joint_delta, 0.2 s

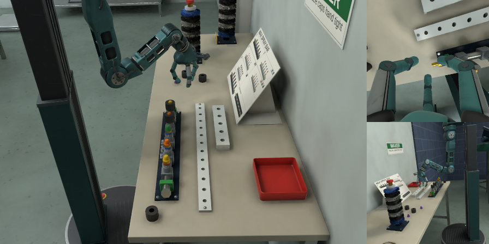R joints -16 -3 124 11 -83 165, 391 107 146, 0 -1 -100, -84 -54 1, 47, tips 0 -32 152, 28 16 153, -28 16 152. Torso joints 779. Base. Camera 138 -1230 895, 14 80 -58, 98 -20 -3

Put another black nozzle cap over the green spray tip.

R426574396479539530500t500500500i500500500m500500500 B500500500
